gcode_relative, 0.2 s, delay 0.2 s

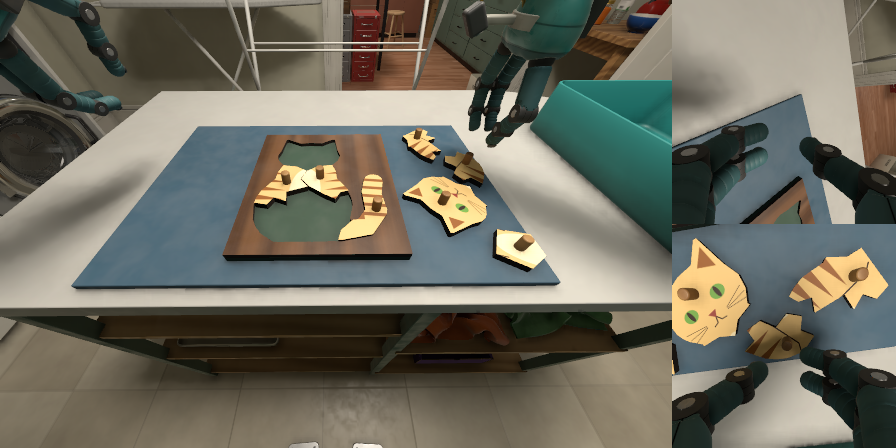R 499 -222 82, 0 -2 -100, 100 -8 0, 26, tips 0 -22 145, 12 21 147, -12 21 147. L 499 286 141, 60 1 -80, 76 -30 57, 26, tips 0 22 146, 12 -21 147, -12 -21 147. Base. Head 0 50. Camera 185 0 240, 64 0 -77, 0 -100 0

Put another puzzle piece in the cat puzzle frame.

T1 G91 G1 X0.0 Y1.1 Z-3.1 A0.0 B0.0 C0.0 S18.6
T1 M100 (thumb) 0.0 4.8 -0.3
T1 M100 (index) 0.0 -5.3 -0.1
T1 M100 (middle) 0.0 -5.3 -0.1
T2 G91 G1 X0.0 Y0.0 Z0.0 A0.0 B0.0 C0.0 S26.4
